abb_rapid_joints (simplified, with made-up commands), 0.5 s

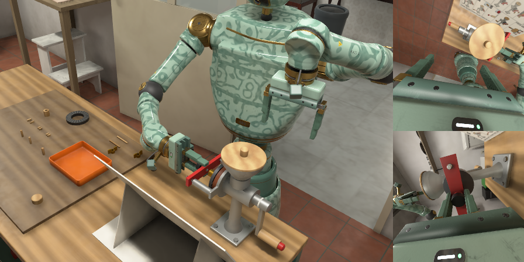R joints 52 21 -54 80 -62 43 -3, 550 57 159, 18 98 0, 0 0 -100, 28. L joints 127 38 -95 73 163 -140 92, 528 267 379, 0 0 -100, 0 -100 0, 110. Torso joints 329. Base. Camera 1299 457 879, -71 -41 -57, -52 85 4
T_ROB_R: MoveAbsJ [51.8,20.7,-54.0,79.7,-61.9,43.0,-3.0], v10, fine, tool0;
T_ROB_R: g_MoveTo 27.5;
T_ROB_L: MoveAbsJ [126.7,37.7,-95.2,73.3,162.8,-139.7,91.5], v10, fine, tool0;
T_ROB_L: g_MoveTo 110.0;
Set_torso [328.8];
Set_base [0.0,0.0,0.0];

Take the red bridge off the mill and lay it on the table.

T_ROB_R: MoveAbsJ [57.1,31.2,-59.7,83.9,-66.4,45.3,5.5], v150, fine, tool0;
T_ROB_R: g_MoveTo 0.3;
T_ROB_L: MoveAbsJ [126.7,37.8,-95.2,73.4,162.8,-139.7,91.5], v10, fine, tool0;
